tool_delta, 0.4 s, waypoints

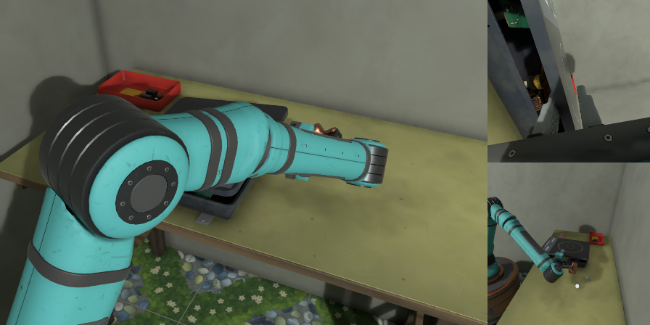R 32 546 804, -91 9 40, -9 -100 4, 25. Base. Camera 639, 1 59 80, 100 -1 0

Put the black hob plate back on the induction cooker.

R499490476528500500499 B500500500
